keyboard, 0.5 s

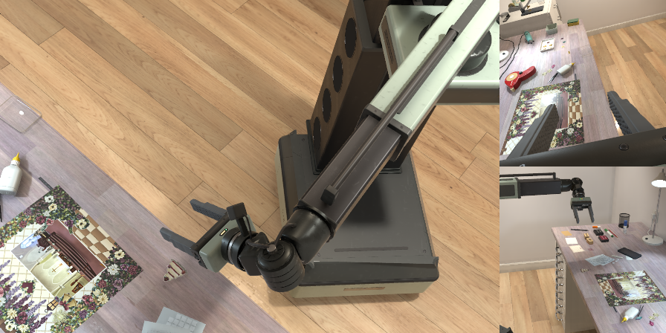R -8 1153 547, -64 54 55, 65 0 76, 71. Camera 2205, 9 86 50, 99 -10 0

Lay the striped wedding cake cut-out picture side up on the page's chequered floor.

> f52
